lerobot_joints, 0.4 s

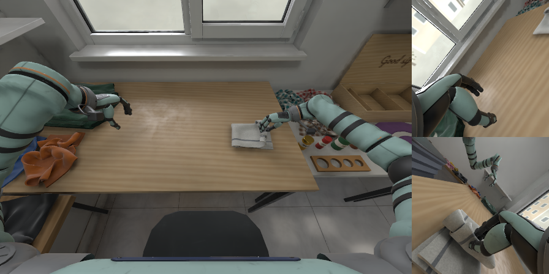R joints 46 63 -46 77 156 -78 -64, 498 -249 910, 2 38 -92, 6 92 38, 4, tips 14 25 105, 20 42 105, 6 42 108. L joints 33 64 -5 132 99 -113 76, 429 269 1052, 0 0 -100, -98 20 0, 50, tips 13 -8 104, 18 -71 105, 4 -71 106. Torso joints 266. Base. Head 0 49. Camera 123 0 1383, 58 0 -82, 0 -100 0
{"right_j1.pos": 45.9, "right_j2.pos": 62.6, "right_j3.pos": -45.5, "right_j4.pos": 76.9, "right_j5.pos": 156.0, "right_j6.pos": -77.5, "right_j7.pos": -64.4, "right_grip.pos": 5, "right_thumb_x.pos": 13.9, "right_thumb_y.pos": 25.4, "right_thumb_z.pos": 104.5, "right_index_x.pos": 19.7, "right_index_y.pos": 41.8, "right_index_z.pos": 105.5, "right_middle_x.pos": 5.8, "right_middle_y.pos": 41.8, "right_middle_z.pos": 107.5, "left_j1.pos": 33.1, "left_j2.pos": 64.5, "left_j3.pos": -5.2, "left_j4.pos": 131.8, "left_j5.pos": 99.3, "left_j6.pos": -113.3, "left_j7.pos": 75.7, "left_grip.pos": 62, "left_thumb_x.pos": 12.7, "left_thumb_y.pos": -7.9, "left_thumb_z.pos": 104.3, "left_index_x.pos": 17.6, "left_index_y.pos": -70.6, "left_index_z.pos": 105.2, "left_middle_x.pos": 3.6, "left_middle_y.pos": -70.7, "left_middle_z.pos": 105.6, "t1.pos": 265.8, "forward.pos": 0.0, "left.pos": 0.0, "turn_left.pos": 0.0, "pan.pos": 0.0, "tilt.pos": 48.8}

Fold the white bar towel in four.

{"right_j1.pos": 44.7, "right_j2.pos": 61.9, "right_j3.pos": -42.5, "right_j4.pos": 77.3, "right_j5.pos": 154.4, "right_j6.pos": -79.0, "right_j7.pos": -62.3, "right_grip.pos": 45, "right_thumb_x.pos": 12.9, "right_thumb_y.pos": 11.4, "right_thumb_z.pos": 104.6, "right_index_x.pos": 18.9, "right_index_y.pos": 66.2, "right_index_z.pos": 106.4, "right_middle_x.pos": 3.9, "right_middle_y.pos": 65.8, "right_middle_z.pos": 106.3, "left_j1.pos": 33.2, "left_j2.pos": 64.6, "left_j3.pos": -5.1, "left_j4.pos": 131.9, "left_j5.pos": 99.5, "left_j6.pos": -113.4, "left_j7.pos": 75.8, "left_grip.pos": 62, "left_thumb_x.pos": 12.7, "left_thumb_y.pos": -8.1, "left_thumb_z.pos": 104.2, "left_index_x.pos": 17.6, "left_index_y.pos": -70.5, "left_index_z.pos": 105.0, "left_middle_x.pos": 3.7, "left_middle_y.pos": -70.7, "left_middle_z.pos": 105.6, "t1.pos": 265.1, "forward.pos": 0.0, "left.pos": 0.0, "turn_left.pos": 0.0, "pan.pos": -0.2, "tilt.pos": 48.7}
